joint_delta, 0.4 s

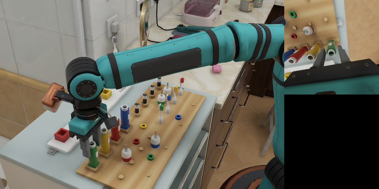R joints -53 12 87 0 82 41, 490 572 81, 0 0 -100, -21 98 0, 41. Camera -32 1012 735, 51 -64 -58, -78 -63 1

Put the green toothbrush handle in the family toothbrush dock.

R501501518500482499500
